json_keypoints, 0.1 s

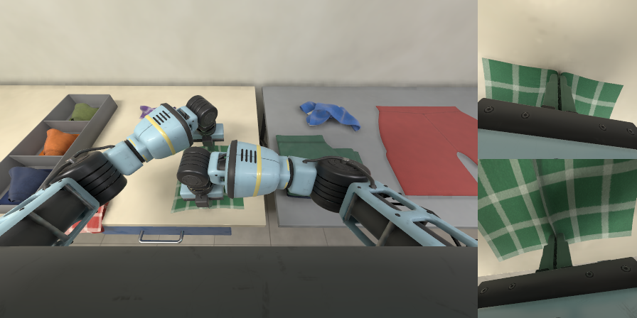R 380 99 813, -1 1 -100, 4 -100 -1, 2. L 616 110 815, 18 1 -98, 4 -100 0, 2. Base. Head 0 54. Camera 163 0 1350, 59 0 -81, 0 -100 0
{"right": {"points": [380.2, 98.5, 933.4, 379.1, 110.2, 813.4, 380.1, 88.2, 813.3]}, "left": {"points": [594.2, 109.2, 932.7, 616.4, 99.1, 814.7, 615.5, 121.1, 814.7]}, "base": [0.0, 0.0, 0.000], "head": [0.001, 0.940]}

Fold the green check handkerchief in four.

{"right": {"points": [380.7, 98.6, 938.4, 379.2, 109.2, 818.4, 380.1, 89.2, 818.3]}, "left": {"points": [594.2, 109.8, 937.2, 616.4, 101.1, 819.2, 615.5, 121.1, 819.2]}}
